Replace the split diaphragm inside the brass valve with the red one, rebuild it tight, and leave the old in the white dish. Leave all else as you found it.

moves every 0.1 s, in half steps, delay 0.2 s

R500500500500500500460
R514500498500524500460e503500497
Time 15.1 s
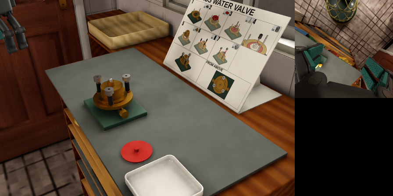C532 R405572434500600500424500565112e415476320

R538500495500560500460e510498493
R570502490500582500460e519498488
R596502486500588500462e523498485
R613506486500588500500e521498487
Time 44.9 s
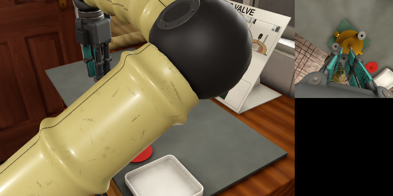C532 R462594438500600499571500429020e514534327

R453514568502602499500e433462562
R453516566502602499500e430464560
R453522566502602501500e428468561
R453526566502602501500e424470560
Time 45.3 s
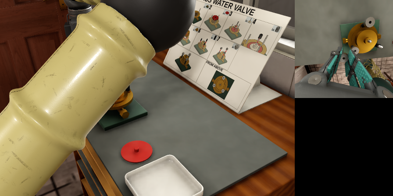C532 R452597453500600499502499400020e500525341

R456532563500602500500e422476561
R461536557500602500500e425480556
R466540548502602499500e428482546
R475542535502602499500
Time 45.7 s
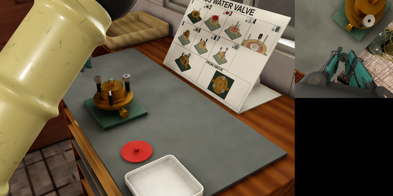C532 R443603467500600499432499427020e484519355

R483544522502594499500
R493542510502558501500
R499542502502522501500
R502536499500504500500e507514510
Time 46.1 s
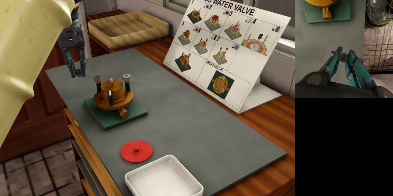C532 R438613473501600500401501489020e469515364

R499530498e509514510
R498522501e504508507
R500514500e501504504
Re500502500
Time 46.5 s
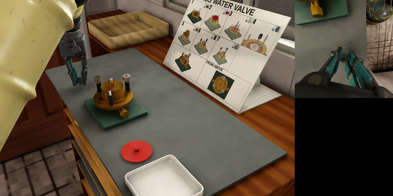C532 R438620473500600500400500493020e468517366

hold
hold
hold
hold
R499508498
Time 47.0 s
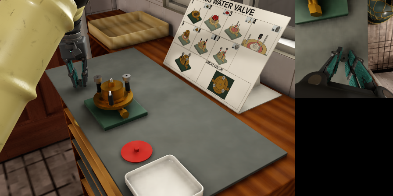C532 R438621473500600500400500493020e468518367

R499514498
R500514500
R500508500500500500515
R498504501500500500513
hold
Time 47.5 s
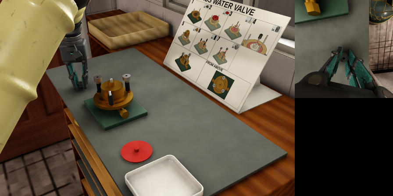C532 R438624473500600500400500492020e468518367

hold
hold
hold
hold
R500484500
